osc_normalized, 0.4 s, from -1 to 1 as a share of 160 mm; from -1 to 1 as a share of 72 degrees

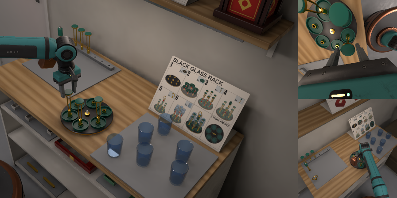R 436 -373 162, 0 0 -100, -95 31 0, 50. Base. Camera -449 -1083 1064, 73 27 -63, 42 -90 11

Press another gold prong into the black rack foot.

[0.000, -0.002, 0.056, 0.000, 0.000, 0.000, 0.10, 0.000, 0.000, 0.000]
